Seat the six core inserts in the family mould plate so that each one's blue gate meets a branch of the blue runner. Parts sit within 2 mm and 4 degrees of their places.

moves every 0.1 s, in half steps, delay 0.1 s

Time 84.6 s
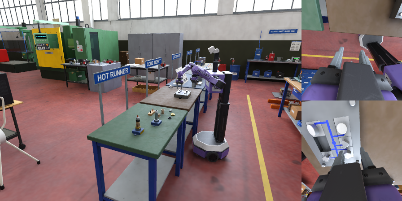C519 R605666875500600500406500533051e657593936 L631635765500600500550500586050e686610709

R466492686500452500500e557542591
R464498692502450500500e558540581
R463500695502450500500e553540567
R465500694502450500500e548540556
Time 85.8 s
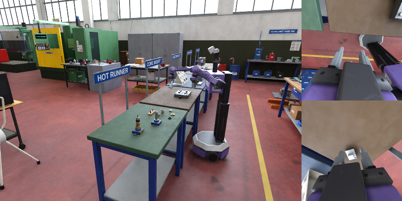C519 R587667962501600499410500457051e671609959 L631635765500600500550500586050e686610709

R486550568502482502500
R492536537
R495520515
hold
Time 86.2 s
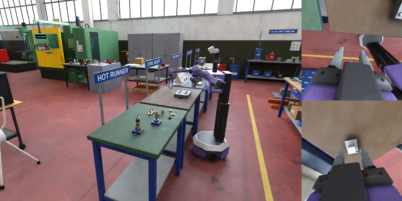C519 R585674974500600499415500448051e667614956 L631635765500600500550500586050e686610709

hold
R498502500
hold
hold
R498516500
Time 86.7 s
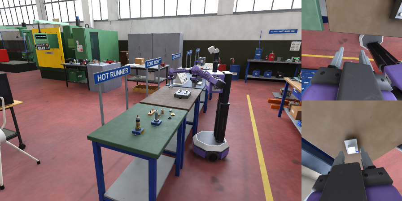C519 R585675974500600500415500447051e667614955 L631635765500600500550500586050e686610709

R498532500500500500488e496522498
R500544500
R500544500500500500493
R500536502
